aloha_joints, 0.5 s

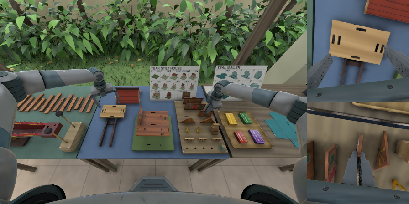R joints 68 51 -93 81 -102 68 -57, 626 -411 839, 0 -1 -100, -100 0 0, 5. L joints 83 43 -108 83 87 -67 61, 660 330 902, 0 0 -100, 34 -94 0, 128. Torso joints 829. Base. Head 0 50. Camera 134 0 1550, 64 0 -77, 0 -100 0
[1.454, 0.750, -1.883, 1.447, 1.526, -1.173, 1.072, 1.00, 1.183, 0.887, -1.619, 1.417, -1.778, 1.192, -0.997, 0.04, 0.829, 0.000, 0.000, 0.000, 0.000, 0.872]

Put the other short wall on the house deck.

[1.453, 0.750, -1.883, 1.446, 1.526, -1.173, 1.071, 1.00, 1.267, 0.884, -1.607, 1.541, -1.768, 1.294, -1.061, 0.00, 0.829, 0.000, 0.000, 0.000, 0.000, 0.872]
